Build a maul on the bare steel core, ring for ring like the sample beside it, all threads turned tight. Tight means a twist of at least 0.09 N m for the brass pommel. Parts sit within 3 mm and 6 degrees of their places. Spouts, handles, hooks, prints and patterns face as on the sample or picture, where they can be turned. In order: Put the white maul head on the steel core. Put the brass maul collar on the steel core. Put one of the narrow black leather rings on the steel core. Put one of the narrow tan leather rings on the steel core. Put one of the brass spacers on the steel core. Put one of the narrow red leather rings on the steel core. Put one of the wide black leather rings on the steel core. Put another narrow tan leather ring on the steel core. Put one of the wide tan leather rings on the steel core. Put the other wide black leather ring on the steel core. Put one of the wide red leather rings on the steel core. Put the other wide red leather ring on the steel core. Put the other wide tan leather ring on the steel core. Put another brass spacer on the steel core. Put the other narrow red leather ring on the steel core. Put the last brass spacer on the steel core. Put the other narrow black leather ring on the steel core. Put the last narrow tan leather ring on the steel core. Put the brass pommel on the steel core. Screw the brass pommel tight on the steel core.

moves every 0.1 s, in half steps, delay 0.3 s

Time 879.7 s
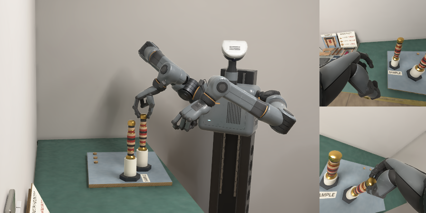C511 R485597710500600500405500530025t517526624i525567625m506567624r486543556e487534790 L527599660481590538577489563024t518482608i526426609m506456575r487460566e631593687

hold
hold
R500500502500506500500t501508498i500495499m500496499
R500500500500510500500t500501500i500499500m500499500
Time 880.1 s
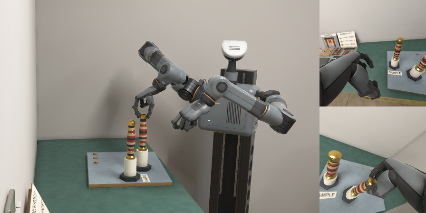C511 R485597710500600500405500530025t517526624i525567625m506567624r486543556e487534790 L527599660481590538577489563024t518482608i526426609m506456575r487460566e631593687

R500500500500502500500t500499500i500501500m500501500
R500500500500484500500t500499500i500502500m500502500e499496512
R500500502500446500500t500498500i500502500m500503500
R502500502500410500500t500498500i500503500m500503500
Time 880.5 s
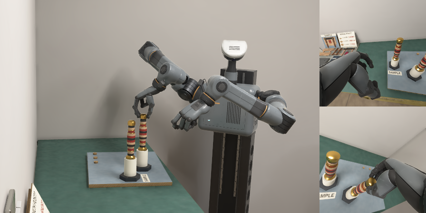C511 R485597710500600500406500534027t517525624i525568625m506568625r486543556e488534789 L527599660481590538577489563024t518482608i526426609m506456575r487460566e631593687

R502500502500394500500t500496500i500503500m500503500
R500498502498390498500r500499503e458558599
R500500502498390498500t500498500m500501500r500498506
R502500502500390500500r500498507
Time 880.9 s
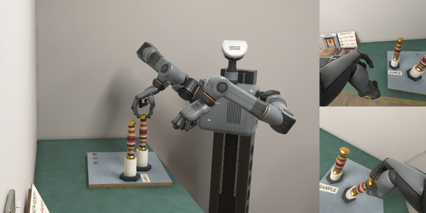C511 R485597710500600500401500487032t517523624i526571625m506571625r486543556e481539803 L527599660481590539577489563024t518482608i526426609m506456575r487460566e631593687

R502500502500392500500r500499506
R500498500498394498500r500499505
R498498500498398498500
R498498500498402500500
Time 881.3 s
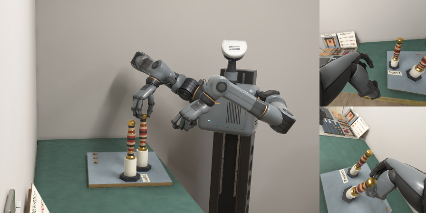C511 R486597711500600501451500413036t517520624i526572625m506573625r487541563e475552821 L527599660481590538577489563024t518482608i526426609m506456575r487460566e631593687

R498500500500406500500
R498500500500406498500
R500500500500402498500
R500498500500396498500
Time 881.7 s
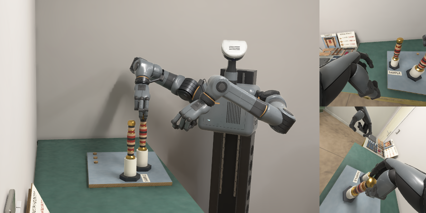C511 R485597711499600500515500401036t517520624i526572625m506573625r487540566e475555823 L527599660481590538577489563024t518482608i526426609m506456575r487460566e631593687

R500498500500392500500
R500500498500390500500
R500500500502388500500
R500500500502388500500e516496393
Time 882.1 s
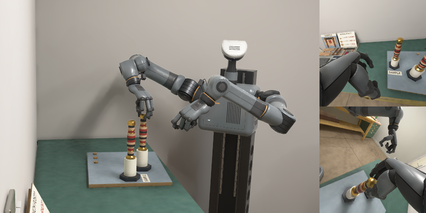C511 R485596711500600499578500438036t517520624i526572625m506573625r487540566e474550808 L527599660481590538577489563024t518482608i526426609m506456575r487460566e631593687

R500500500502390500500
R500500500504390500500e527504410
R500502500504396502500e530498424
R502502498502414502500e546466443
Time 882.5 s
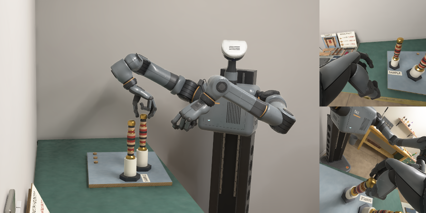C511 R485596711500600498599500517036t517520624i526572625m506573625r487540566e477550787 L527599660481590538577489563024t518482608i526426609m506456575r487460566e631593687

R500500500502430502500e565438457
R498496502502432502500e571434465
R500496502500418502500e562446475
R500498500500406502500e539466491
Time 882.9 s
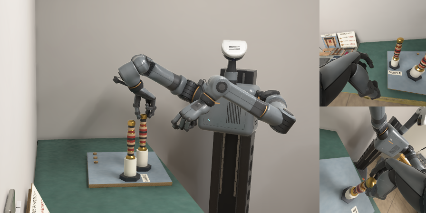C511 R485597710501600499559500580036t517520624i526572625m506573625r487540566e487543773 L527599660481590538577489563024t518482608i526426609m506456575r487460566e631593687

R500500500502434502500
R500500500502474502500
R498500500500496500500
hold
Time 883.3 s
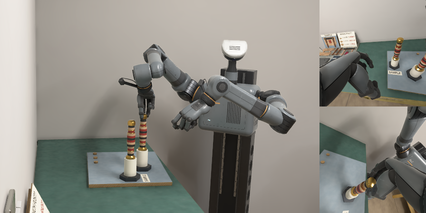C511 R485597710500600499509501600036t517520624i526572625m506573625r487540566e495536770 L527599660481590538577489563024t518482608i526426609m506456575r487460566e631593687

Rt500503500i500497500m500498500
Rt500506500i499494500m500495500
R500500502
Rt500505500i499494500m500495500
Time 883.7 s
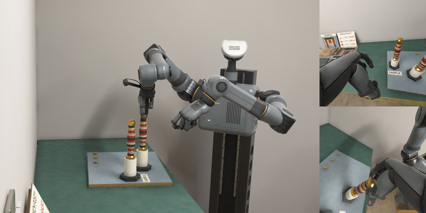C511 R485597710500600500504500600036t517520624i526572625m506573625r487540566e495536771 L527599660481590538577489563024t518482608i526426609m506456575r487460566e631593687

R500500500500502500500t500500499i500499500m500495500
R500500500500504500500t500501500i500498500m500499500
R500500500500508500500t501515497i499492498m500495498r500500499
R500500500500526500500t503529491i499486495m500489495r500500497
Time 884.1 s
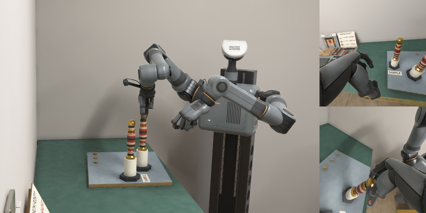C511 R485596710500600500504500600027t517524624i525567625m506568625r487540566e495536771 L527599660481590538577489563024t518482608i526426609m506456575r487460566e631593687

R500500500500548500500t503529490i499485495m500488495
R500500502500574500500t504529490i499484495m500486495r500500497e477518506
R500500502498596500500t504529490i499483495r500500497e458526523
R500500502498608500500t505531489i499482495m500485494r500500497e449530542
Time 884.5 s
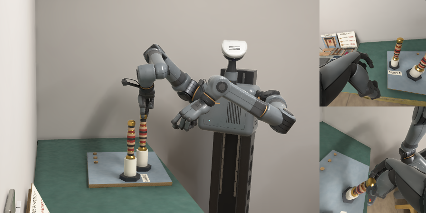C511 R485597710500600500519500598024t516526624i525566625m506567624r487540565e494537770 L527599660481590538577489563024t518482608i526426609m506456575r487460566e631593687

R500502502500610500500t505535486i498481494m500483493r500500497e445530560
R500502502500610500500t506538484i498479493m500482492r500500497e444530578
R502502502500610500500t506538483i498479492e445534594
R502500502498610500500r500501498
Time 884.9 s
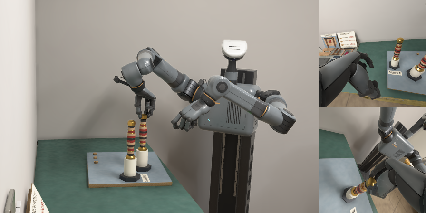C511 R485597711500600499580501561023t516526624i525566625m506566624r487540561e484543779 L527599660481590538577489563024t518482608i526426609m506456575r487460566e631593687

R502500500498610500500
R502500500498610500500
R502500500498608500500r500501499
R502502500498604502500
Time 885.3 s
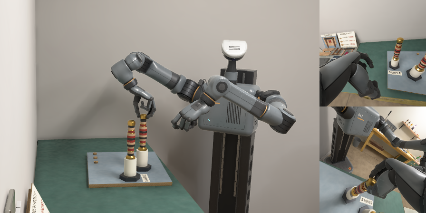C511 R485597711500600500598500482023t516527623i525566625m506566624r487541558e476548800 L527599660481590538577489563024t518482608i526426609m506456575r487460566e631593687

R502502500500602502500
R502502500500598502500r500501499
R502502498498596502500
R502500498498596502500
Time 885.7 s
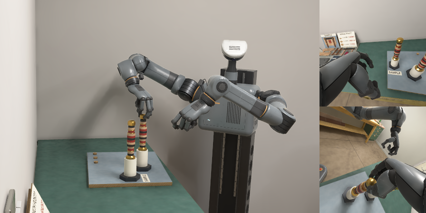C511 R485597711500600500555500416023t516527623i525566625m506566624r487542557e475553819 L527599660481590538577489563024t518482608i526426609m506456575r487460566e631593687

R502500500500596502500
R502500498500592502500
R502500498500572502500e504474472
R502500498500554502500
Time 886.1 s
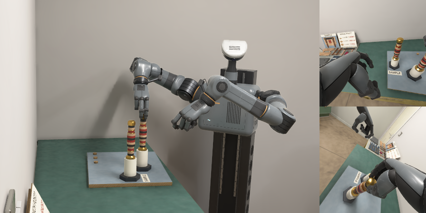C511 R485597711501600500485500401023t516527623i525566625m506566624r486543556e475556824 L527599660481590538577489563024t518482608i526426609m506456575r487460566e631593687

R500500500500546500500
R500500500500544500500
R500500500500544500500
R502500500500544500500
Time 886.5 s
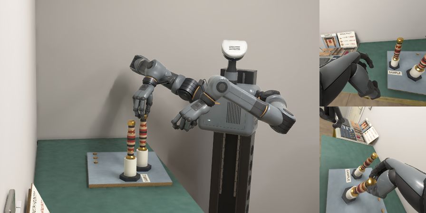C511 R485597710500600499435500424023t516527623i525566625m506566624r486543556e475551818 L527599660481590538577489563024t518482608i526426609m506456575r487460566e631593687

R500500500500544500500e513470463
R500500500500544500500
R500500500502546500500
R500500500502546500500
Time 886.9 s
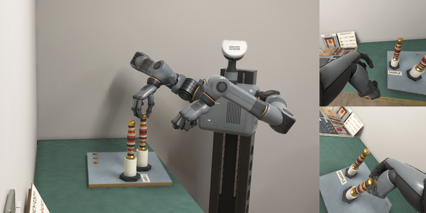C511 R485597710500600499416499446023t516527623i525566625m506566624r486543556e477546811 L527599660481590538577489563024t518482608i526426609m506456575r487460566e631593687

R500500498500544500500
R500500500500544500500t507538484e519476461
R500500500500544500500
R500500500500544500500
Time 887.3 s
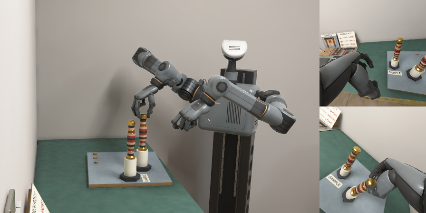C511 R485597710500600499402500478023t516527623i525566625m506566624r486543556e480540802 L527599660481590538577489563024t518482608i526426609m506456575r487460566e631593687

R500500500500544500500e525478462
R500500500502538500500
R500500500502522500500
R500500500500506500500
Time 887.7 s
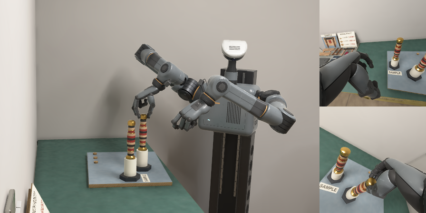C511 R485597710500600499401500512023t516527624i525566625m506566624r486543556e485536793 L527599660481590538577489563024t518482608i526426609m506456575r487460566e631593687

hold
hold
hold
R500500500500504500500t504526491i499486495m500488495
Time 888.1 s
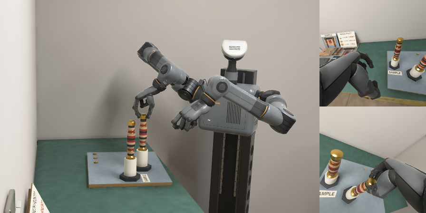C511 R485597710500600499403500526023t517527624i525566625m506566624r486543556e486535791 L527599660481590538577489563024t518482608i526426609m506456575r487460566e631593687

R500500500500506500500t501506499i500497499m500497499
R500500500500508500500t500499500i500501500m500501500
R500500500500506500500t500499500i500501500m500501500
R500500500500498500500t500499500i500502500m500502500
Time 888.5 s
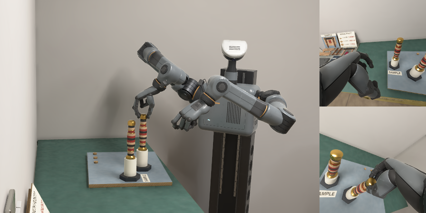C511 R485597710500600499404500527023t517526624i525566625m506566624r486543556e486534790 L527599660481590538577489563024t518482608i526426609m506456575r487460566e631593687

R500500500500482500500t500498500i500502500m500502500
R500500500500446500500t500494500i501506500m500507500r500499502e480512547
R500500502500410500500i500505500m500507500r500499505
R502500504500394498500t500497500i500503500m500504500r500500506
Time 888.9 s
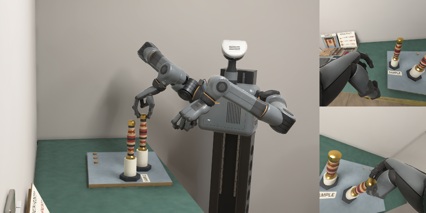C511 R485597710500600499404500527028t516524624i526569625m506569625r486543556e486535791 L527599660481590538577489563024t518482608i526426609m506456575r487460566e631593687

R502500504500390498500t500501500m500499500r500499505e460558597
R500500502498390500500i500499500r500499505
R502500500498390500500r500499504
R502500500500392500500r500499503
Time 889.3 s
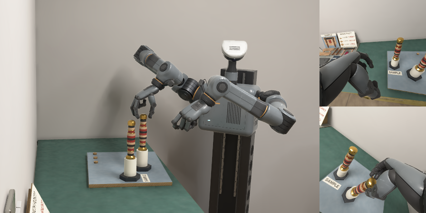C511 R485597710500600500412500453038t516519624i526574625m506575625r487542562e478544809 L527598660481590538577489563024t518482608i526426609m506456575r487460566e631593687

R500498502500394498500
R498500502498398498500
R498500500498404498500
R496500500500406498500
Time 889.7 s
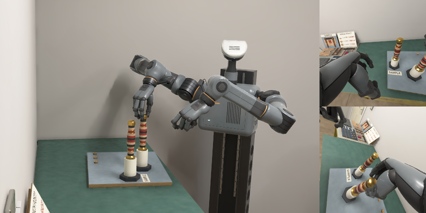C511 R486597711499600501465500406036t517521624i526573625m506573625r487540566e475555823 L527599660481590538577489563024t518482608i526426609m506456575r487460566e631593687

R498498500500404500500
R500498500500402500500
R500498500500396498500
R500500498502392498500
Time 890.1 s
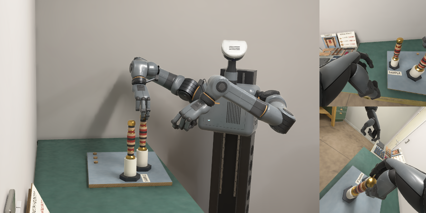C511 R485597711500600500536500407036t517521624i526573625m506573625r487540566e475554820 L527599660481590538577489563024t518482608i526426609m506456575r487460566e631593687

R500500498502390500500
R502500498502390500500
R502500500502388498500e518498395
R500502502502406500500
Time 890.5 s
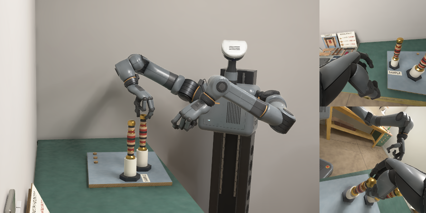C511 R485597711499600499592500460036t517521624i526573625m506573625r487540566e474550801 L527599660481590538577489563024t518482608i526426609m506456575r487460566e631593687

R500500500502450500500
hold
R500500504502498500500
hold
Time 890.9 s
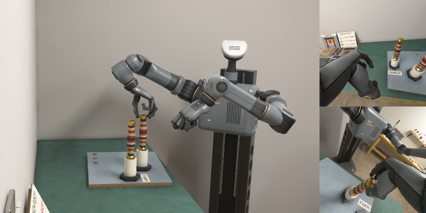C511 R485597710500600499595500531036t517521624i526573625m506573625r487540566e477551785 L527599659481590538577489563024t518482608i526426609m506456575r487460566e631593687

hold
Rt500505500i499494500m500495500
R500500500t500506500
R498500500500502502500i499493500m500495500
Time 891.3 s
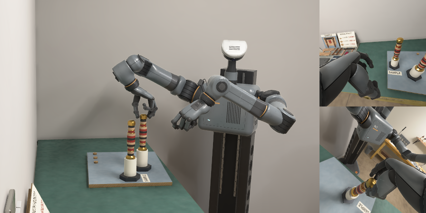C511 R485597711501600499594500533036t517521624i526573625m506573625r487540566e477551784 L527599660481590538577489563024t518482608i526426609m506456575r487460566e631593687

Rt500500499i499493500m500495500
R500500502500504500500t501502499i500497499m500499499
R500500500500510500500t502517496i499492497m500493497r500500499
R500500500500528500500t504532490i499487495m500488495r500500497
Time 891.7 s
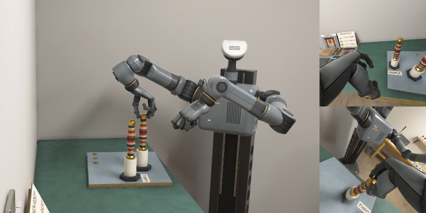C511 R485597711500600500595500532028t516524624i525568625m506568625r487540566e477551784 L527599660481590538577489563024t518482608i526426609m506456575r487460566e631593687

R500498500500546500500t505540484i498481493m500483493
R500498502500554500500r500500497e492494548
R502498502498552500500i498480493m500482493r500500497
R502498500498548500500r500500497
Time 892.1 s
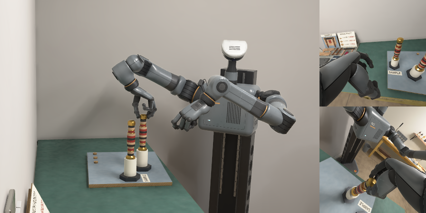C511 R485597711500600500599500512024t516526623i525566625m506567624r487540564e476551789 L527599660481590539577489563024t518482608i526426609m506456575r487460566e631593687

R502498500500546500500m500482492r500500497
R502498500500544500500
R502498500498544500500r500501497e499498542
R500498500498544500500
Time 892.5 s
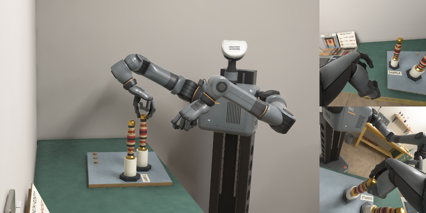C511 R485597711500600500598500479023t516527623i525566625m506567624r487540561e474550799 L527599660481590538577489563024t518482608i526426609m506456575r487460566e631593687

R502498500500542500500
R502498500500542500500r500501499
R500498500500544500500
R500498502500544500500
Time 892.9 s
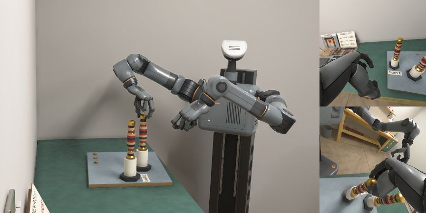C511 R485597711500600499585500448023t515527623i525566625m506567624r487541558e474551808 L527599660481590538577489563024t518482608i526426609m506456575r487460566e631593687

R502498500500544500500r500501499
R502498500500544500500
R500498500500542500500
R500498500500542500500
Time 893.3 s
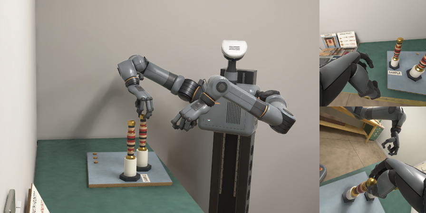C511 R485597711500600500564500423023t515527623i525566625m506567624r487542557e474553816 L527599660481590538577489563024t518482608i526426609m506456575r487460566e631593687

R502498500500544502500
R502498500500544502500
R502498500498544500500
R500498500498544500500
